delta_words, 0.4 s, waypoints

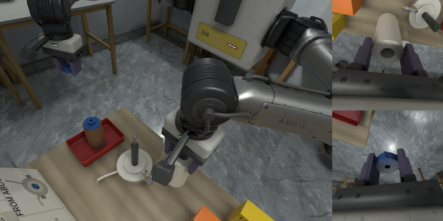R -256 357 484, 0 100 0, -98 0 21, 35. L 78 337 195, 0 100 0, -74 0 67, 53. Camera 581, 9 72 68, 99 -12 0

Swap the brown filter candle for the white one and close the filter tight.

R left 1 close 35 L left 109 up 74 away 84 tipaway 0 close 10
